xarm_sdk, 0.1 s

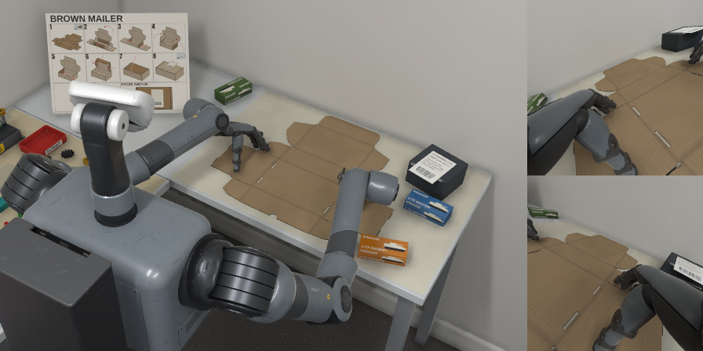R 718 -192 822, 0 35 -94, 100 7 3, 96, tips 17 -13 122, 29 106 123, 6 107 125, -18 108 121. L 736 131 822, -5 -35 -94, -98 21 -3, 96, tips 17 13 122, 29 -106 123, 6 -107 125, -18 -107 121. Base. Camera -505 -554 2035, 66 34 -67, 48 -88 2
right.set_servo_cartesian([718.2, -191.6, 821.9, 178.5, -20.6, 94.6])
right.set_gripper_position(850)
right.move_thumb(16.9, -12.7, 121.9)
right.move_index(29.1, 106.0, 123.5)
right.move_middle(5.6, 107.3, 124.5)
right.move_ring(-18.1, 108.1, 120.8)
left.set_servo_cartesian([736.1, 130.7, 822.4, -178.5, -20.6, -102.6])
left.set_gripper_position(850)
left.move_thumb(16.9, 12.7, 121.9)
left.move_index(29.1, -106.0, 123.5)
left.move_middle(5.6, -107.2, 124.5)
left.move_ring(-18.0, -106.9, 121.4)
base.move(0.0, 0.0, 0.0)

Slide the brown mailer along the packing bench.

right.set_servo_cartesian([715.7, -169.2, 820.7, 178.9, -20.9, 94.6])
right.move_thumb(16.8, -12.7, 121.9)
right.move_index(29.1, 105.9, 123.5)
right.move_middle(5.6, 107.0, 124.6)
right.move_ring(-18.2, 105.7, 121.5)
left.set_servo_cartesian([733.3, 152.0, 821.2, -178.8, -20.7, -102.4])
left.move_middle(5.6, -106.9, 124.6)
left.move_ring(-18.1, -106.0, 121.7)
base.move(0.1, 0.0, 0.0)
